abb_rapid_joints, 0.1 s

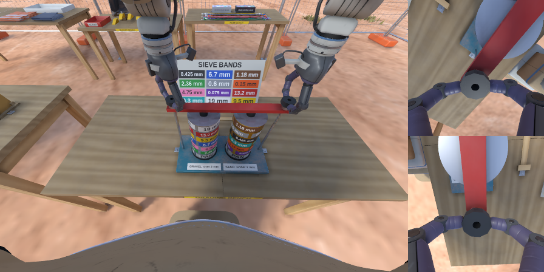R joints 136 22 -122 91 -77 40 157, 420 -241 276, 0 0 -100, 100 -9 0, 32, tips 0 -24 129, 0 25 130. L joints 143 -4 -136 85 -44 55 -142, 417 103 276, 0 1 -100, -79 -61 -1, 33, tips 0 24 130, 0 -26 130. Torso joints 471. Base. Camera 99 1 547, 59 1 -80, 2 -100 0
T_ROB_R: MoveAbsJ [135.7,21.5,-122.3,90.6,-76.6,39.8,157.4], vmax, fine, tool0;
T_ROB_R: g_MoveTo 32.2;
T_ROB_R: Set_thumb [0.0,-24.0,129.4];
T_ROB_R: Set_index [0.0,24.8,130.5];
T_ROB_L: MoveAbsJ [143.1,-4.5,-136.0,84.8,-44.3,55.1,-141.8], vmax, fine, tool0;
T_ROB_L: g_MoveTo 32.6;
T_ROB_L: Set_thumb [0.0,23.6,129.5];
T_ROB_L: Set_index [0.0,-25.6,130.3];
Set_torso [470.9];
Set_base [0.0,0.0,0.0];

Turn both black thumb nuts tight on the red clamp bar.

T_ROB_R: MoveAbsJ [135.1,21.6,-120.9,90.4,-78.0,39.3,163.8], vmax, fine, tool0;
T_ROB_R: g_MoveTo 17.4;
T_ROB_R: Set_thumb [0.0,-18.3,126.8];
T_ROB_R: Set_index [0.0,12.4,125.7];
T_ROB_L: MoveAbsJ [143.6,-5.0,-137.2,85.0,-41.8,55.5,-147.8], vmax, fine, tool0;
T_ROB_L: g_MoveTo 17.0;
T_ROB_L: Set_thumb [0.0,17.6,127.1];
T_ROB_L: Set_index [0.0,-13.5,125.1];
